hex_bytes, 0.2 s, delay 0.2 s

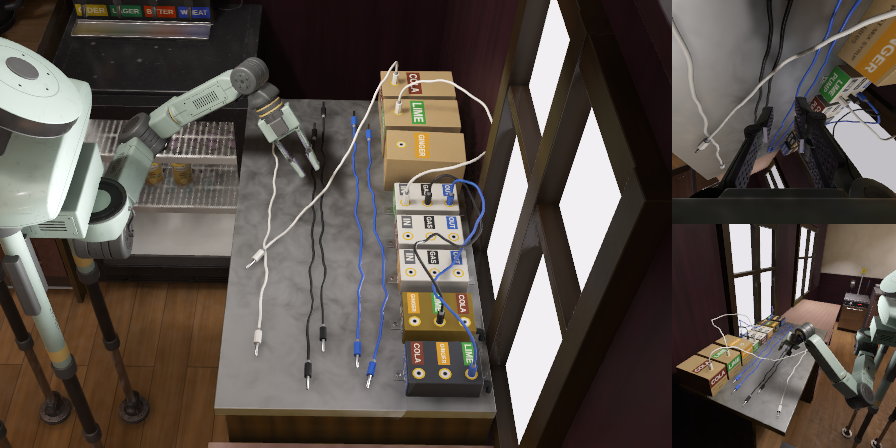R -35 1325 1385, 54 74 -41, 84 -46 28, 27. Base. Camera 1433, 2 74 67, 100 -3 0

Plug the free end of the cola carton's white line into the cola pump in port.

6B770088C94B7BB931C68800800800
